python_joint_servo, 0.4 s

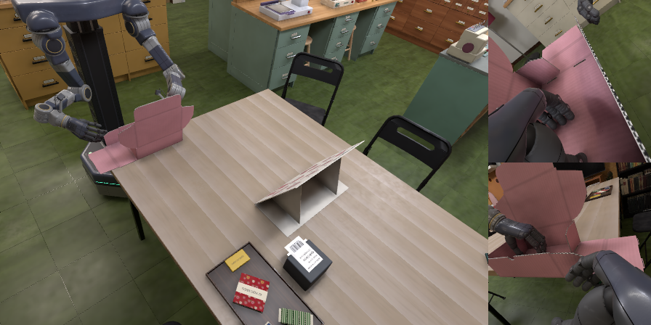R joints 84 -8 -40 108 64 -95 -15, 390 -182 45, 7 85 -53, 99 -2 10, 54, tips 15 12 124, 21 81 125, 4 81 125, -13 81 121, -28 84 109. L joints 14 51 -46 64 64 -80 -53, 550 23 18, 0 0 -100, -16 99 0, 49, tips 15 -15 125, 21 -79 125, 4 -80 125, -13 -80 121, -27 -82 110. Torso joints 465. Base. Camera 1569 -466 992, -47 52 -71, 66 74 11
right.servo_j([1.468, -0.142, -0.698, 1.882, 1.115, -1.654, -0.256])
right.gripper.move(0.054)
right.move_thumb(0.015, 0.012, 0.124)
right.move_index(0.021, 0.081, 0.125)
right.move_middle(0.004, 0.081, 0.125)
right.move_ring(-0.013, 0.081, 0.121)
right.move_little(-0.028, 0.084, 0.109)
left.servo_j([0.249, 0.887, -0.800, 1.121, 1.115, -1.388, -0.926])
left.gripper.move(0.049)
left.move_thumb(0.015, -0.015, 0.125)
left.move_index(0.021, -0.079, 0.125)
left.move_middle(0.004, -0.080, 0.125)
left.move_ring(-0.013, -0.080, 0.121)
left.move_little(-0.027, -0.082, 0.110)
torso.move(0.465)
base.move(0.000, 0.000, 0.000)

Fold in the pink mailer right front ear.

right.servo_j([1.458, -0.108, -0.718, 1.862, 1.129, -1.626, -0.234])
right.move_thumb(0.015, 0.011, 0.125)
right.move_ring(-0.013, 0.082, 0.121)
left.servo_j([0.251, 0.868, -0.801, 1.104, 1.116, -1.371, -0.951])
left.gripper.move(0.051)
left.move_thumb(0.015, -0.014, 0.125)
left.move_index(0.021, -0.081, 0.125)
left.move_middle(0.003, -0.080, 0.125)
left.move_little(-0.027, -0.081, 0.110)
torso.move(0.464)
